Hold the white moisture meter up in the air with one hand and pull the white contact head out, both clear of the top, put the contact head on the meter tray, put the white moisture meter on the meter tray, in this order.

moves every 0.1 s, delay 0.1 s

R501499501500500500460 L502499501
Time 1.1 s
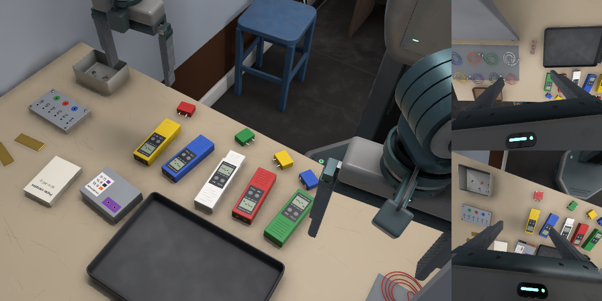C552 R460653420500600500591500458128e473605502 L550631310500600500409500542128e632575331

R503500498500496500460
R505502495500490500460
R509505488500480500471
R513509482500470500500
R517512477500461500500
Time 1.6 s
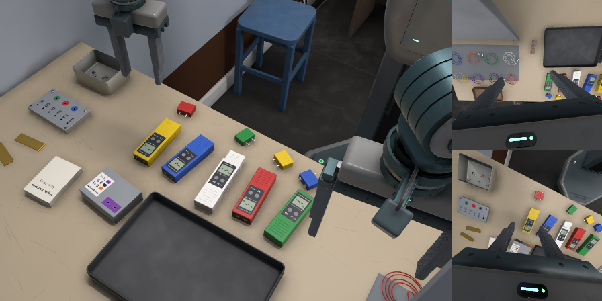C552 R462655417500600500597500477066e472603500 L550630310500600500409500542128e632575331

R519514474500456500500
R520515473499453500500
R520516472499451500500e496485475
R520516472499451500500e496486473
R519515471499451500500e496488471
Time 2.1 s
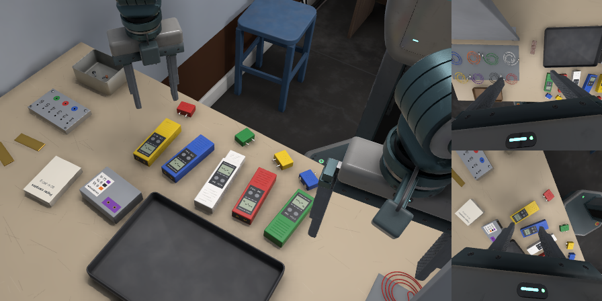C552 R470662405500600500590500544066e470598490 L550630310500600500409500542128e632575331

R520515472499451500500e497489470
R520515471499451500500e497491468
R520515472499451500500e498491466
R520516472500451500500
R520516472499451500500
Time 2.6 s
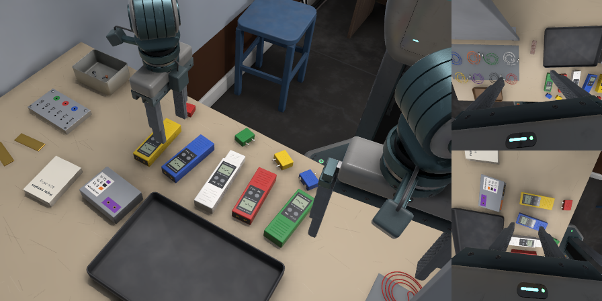C552 R478669393500600501537499593066e469594477 L550630310500600500409500542128e632575331

R520516471499451500500
R520515471499451500500
R520515471499451500500e501498464
R520515471499451500500e502498464
R520515472499451500500e503499464
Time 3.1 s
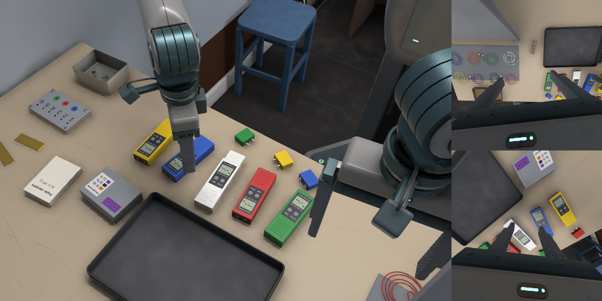C552 R486676380500600500465500594066e469593462 L550630310500600500409500542128e632575331

R520516473500453500500e504501463
R518514474500455500500
R516512478500462500500
R513509483499470500500
R509505489499481500500
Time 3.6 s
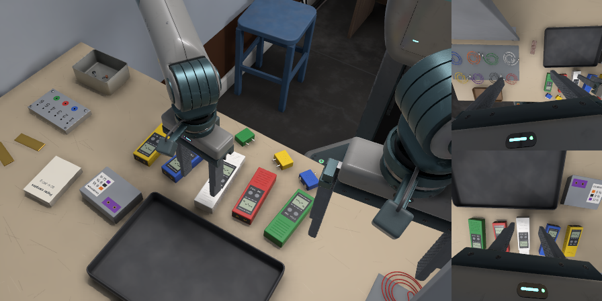C552 R494683369500600501415500553066e471594449 L550631310500600500409500542128e632575331

hold
hold
R501499500
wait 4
R502498501
R502497501
R502497501
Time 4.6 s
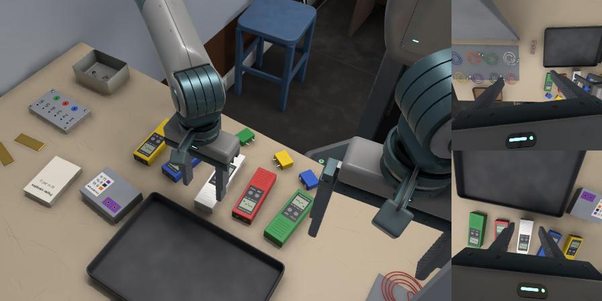C552 R494683368500600500413500548066e471594447 L550630310500600500409500542128e632575331

hold
hold
R502500501
R502506501500499500500
R502514501
R502525501
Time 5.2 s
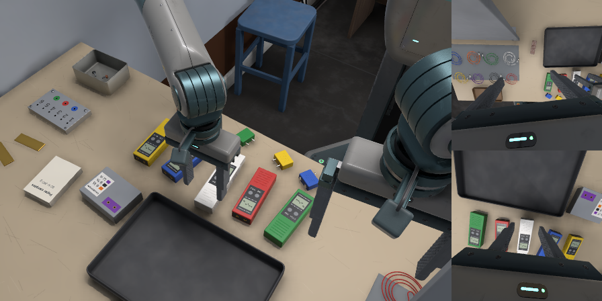C552 R495685368500600500412500548066e471595447 L550630310500600500409500542128e632575331

R502533501e500513491
R502534501e500513491
R502528501e500510493
R502518501
R501510501
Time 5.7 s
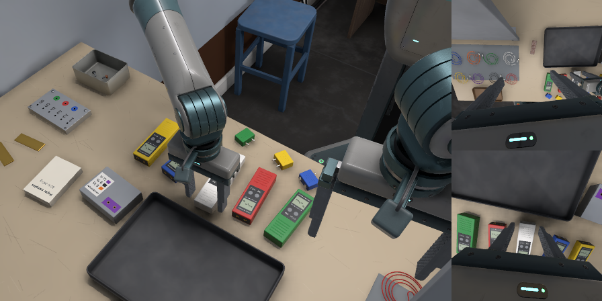C552 R495697368500600500412500548066e471600444 L550630310500600500409500542128e632575331

R501504501
hold
hold
R501499500500500500460
R501499500500500500460
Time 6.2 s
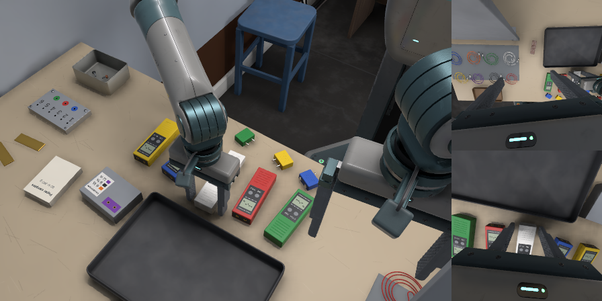C552 R495699369500600500412500548065e471600444 L550630310500600500409500542128e632575331

R501499500500500500460
R501499501500500500490
R501499501500500500490
R501499501500500500490
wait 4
R502496500 L500502503500503500460
R502492500 L498505507499507501460
R502482500 L495512514499515501460
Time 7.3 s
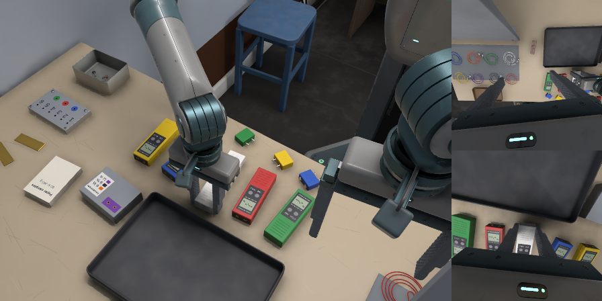C552 R495699368500600500412500548044e471600444 L550631311500600500411500545088e632575331

R501470500500501500500 L493518520498522501478
R500454497500508500500 L489524526498528502500
R499446493500517500500e504477499 L486528530498533503500
R497452488500528500500e505478493 L485530533498536503500e494517498
R496466484501536500500e506483486 L485532534498537503500e492517499
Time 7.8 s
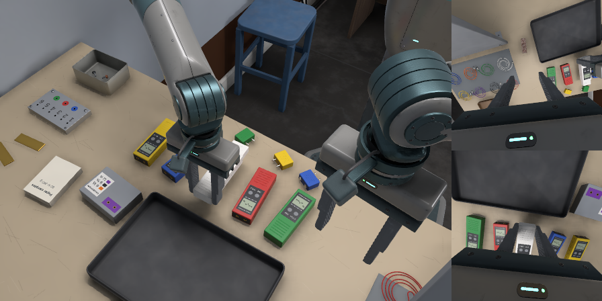C552 R494682366500600499421501562044e472593446 L544642321497600497436500577066e632581329

R496480482501542500500e506490483 L485531534498536503500
R495486481500544500500e507491480 L484531534499536503500
R495488481500544501500 L484531534499536504500
R495487481500544501500 L485530534500536504500
R496488482500542500500 L487528533500534504500
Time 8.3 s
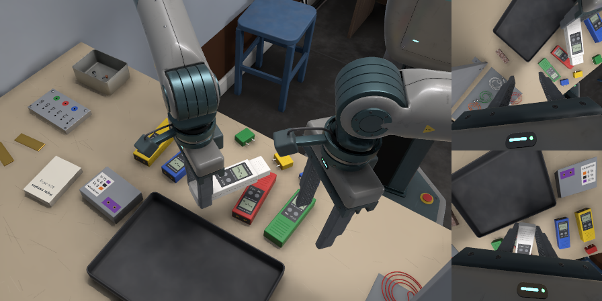C552 R492675359500600500468500595044e474588440 L538654334492600498480500598066e628589329

R496489483500539500500e507493483 L488525529500530503500
R497492487500531500500 L491518521500522502500
R498493491500522500500 L494512515500515502500
L498505508
R501496498500505500500
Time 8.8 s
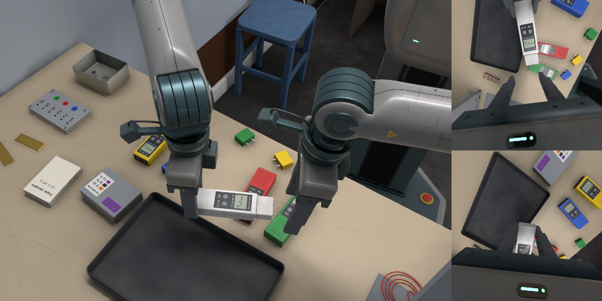C552 R490672353500600500517500599044e476586435 L533664344488599502518500598066e625595329

R501498500 L501500501500501500500
hold
hold
L502499501
R502498501 L500500501
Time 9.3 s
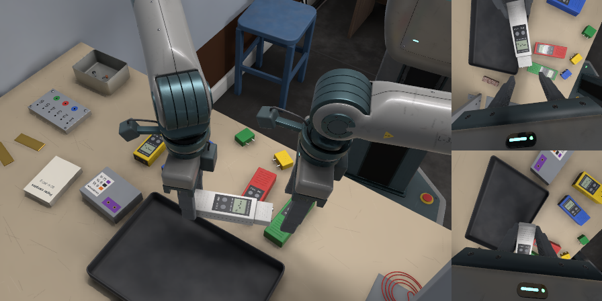C552 R490672352500600500518500598044e476586435 L533664344488599502519500598066e625596330

L497502502
L490506503
L483512504
L479515505500500501500
L479515505
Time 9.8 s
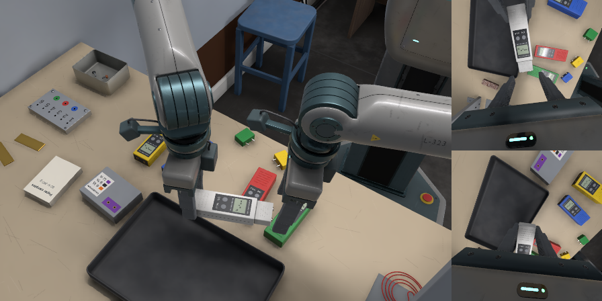C552 R490672352500600500518500598044e476586435 L526668345488599502519500598066e620599333

L484512504
L490507503
L495503502
hold
hold
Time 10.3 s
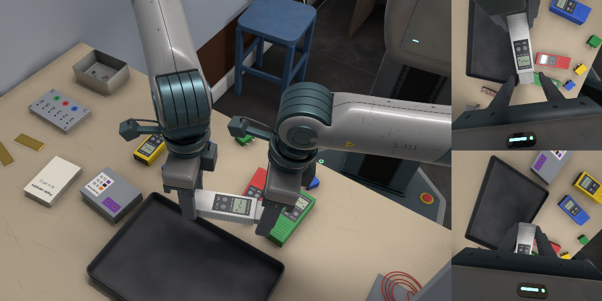C552 R490672352500600500518500598044e476586435 L522671346488599502519500598066e616602335

hold
L502499500501500500460
L502499500501500500460e497499502
L502499500500500500460
L501499500500500500490
L501499501500499500490
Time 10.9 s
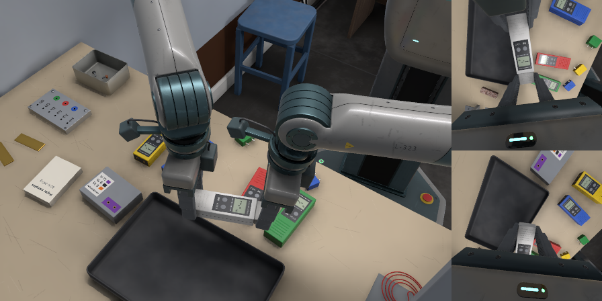C552 R490672352500600500518500598044e476586435 L522671346488599503519500598039e616601336

L501498501500499500490
hold
hold
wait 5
L503498501
hold
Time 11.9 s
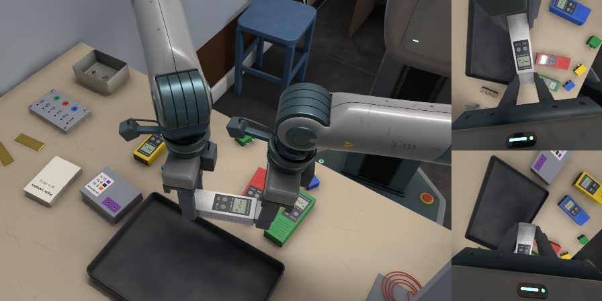C552 R490672352500600500518500598044e476586435 L522671346488599503518500598039e616601336

hold
hold
L503498501
L505498500
L509498499
L515498498
